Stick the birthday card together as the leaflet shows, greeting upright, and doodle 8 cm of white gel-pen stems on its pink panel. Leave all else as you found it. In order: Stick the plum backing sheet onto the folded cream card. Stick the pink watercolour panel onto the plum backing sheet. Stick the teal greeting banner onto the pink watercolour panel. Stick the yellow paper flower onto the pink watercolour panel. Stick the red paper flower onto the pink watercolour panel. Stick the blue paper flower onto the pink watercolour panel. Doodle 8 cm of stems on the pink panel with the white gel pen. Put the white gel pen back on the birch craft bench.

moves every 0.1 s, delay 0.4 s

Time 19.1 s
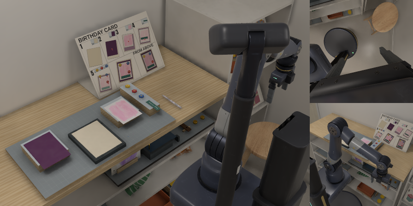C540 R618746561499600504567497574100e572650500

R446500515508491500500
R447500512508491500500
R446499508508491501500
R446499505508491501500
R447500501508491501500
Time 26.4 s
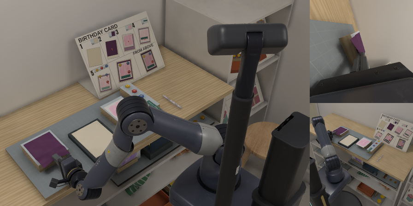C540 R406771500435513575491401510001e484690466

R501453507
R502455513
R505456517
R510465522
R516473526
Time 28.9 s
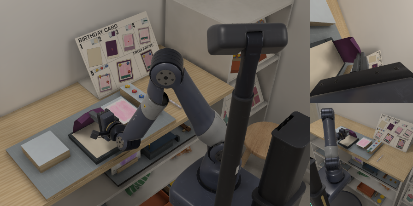C540 R440751534435512575492401509001e507664488

R513524487
R510525489
R508525492
R507522494
R504512497
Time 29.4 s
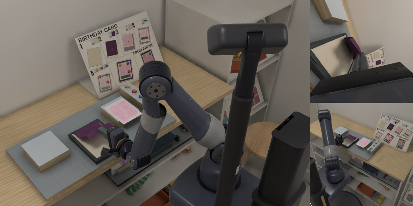C540 R448762524435512575492401509001e497671481

hold
R501500501
hold
hold
R502501499
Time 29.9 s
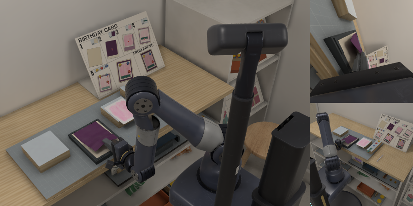C540 R451771521435512575492401509001e490680477

R503503498
R503504497
R503504498
R503502499
hold
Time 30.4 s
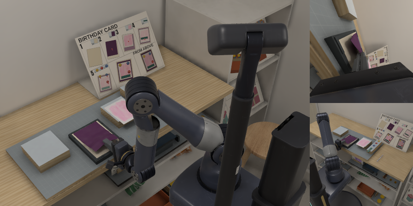C540 R451772521435512575491401509001e489680477

hold
hold
R500499500500500500513
hold
hold
hold
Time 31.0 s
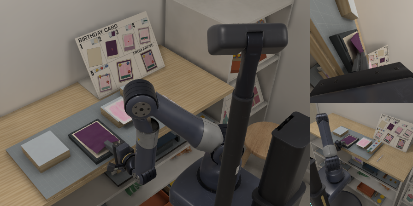C540 R452773520435512575492401509001e488682476

R504499497
R510499491
R513498486
R515498485
R511496490496502500486
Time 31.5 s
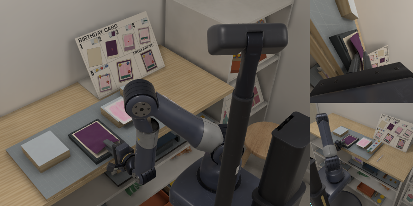C540 R452773520435512575491401509013e488682475

R503493499490505498500
R498491504485508496500
R497491506484509496500
R497491505484509496500
R497491505484509496500
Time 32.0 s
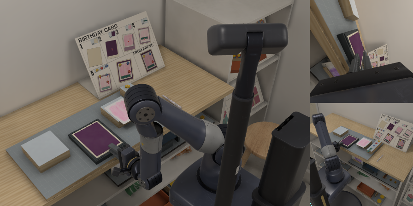C540 R458772514437516576491401513004e494676469

R497491505484509496500
R496492506484508496500
R496494506484508496500
R496495507483509496500
R496497507484509496500
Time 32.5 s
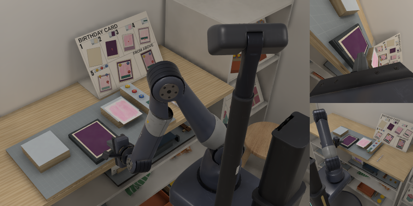C540 R456768516451540577489409540000e508663475

R495498508484508496500
R494500508484508497500
R494501509484509497500
R494502509484509496500
R494503509484508496500
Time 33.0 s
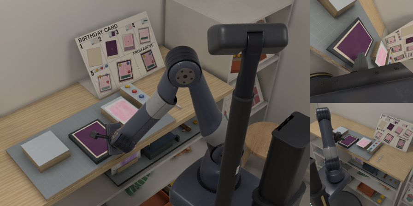C540 R453765520468568566492428569000e521656483

R494504509484508496500
R494504509484508496500
R494503509484509496500
R493503509483509496500
R493502509484508496500
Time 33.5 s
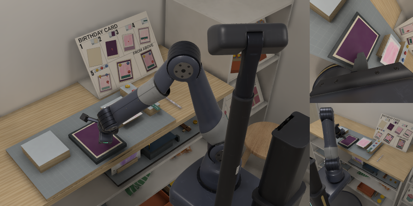C540 R449766524482587547501453588000e519657490

R493502509484508497500
R493502508484509497500
R493502509484509496500
R495501507488506497500
R498500503494503499500
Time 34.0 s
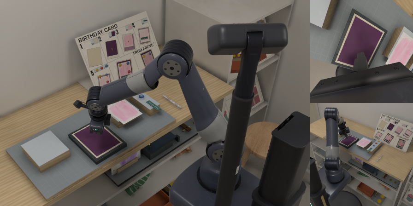C540 R445768529495598520513480597000e513661499

hold
hold
hold
hold
hold
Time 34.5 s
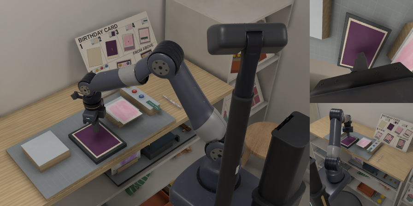C540 R442769532500600500524500597000e508666505

hold
R502500500
hold
R501499500
hold
R501500500
R501508499
R500515499
R500519499
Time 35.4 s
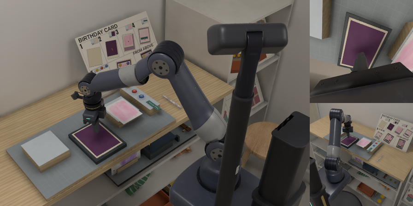C540 R442769532500600500524500597000e509665505

R500518499
R500513500
R501508500
hold
hold
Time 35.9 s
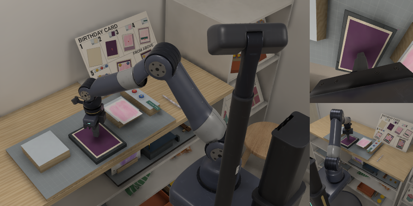C540 R441777531500600500524500597000e505668506

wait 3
R501491500
R504481502500501500540
R515475511500507500540
R527477520500513500540
R531481522500515500540
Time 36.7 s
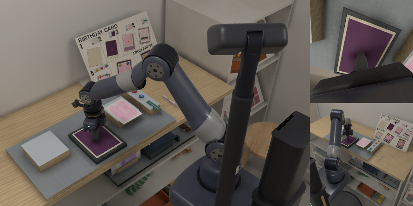C540 R441778531500600500524500597000e505669506

R529486520500514500540
R525492518500512500540
R522496517500511500540
R521499516500511500540
R521499515500510500540
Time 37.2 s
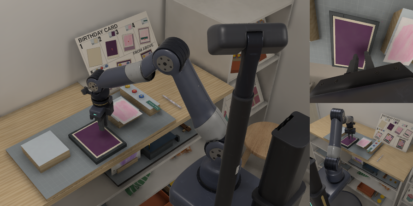C540 R452767539500600500541500591030e516662507

R521500514500510500540
R520499515500510500540
R521499515500510500500
R521499515500510500500
R521499515500510500500
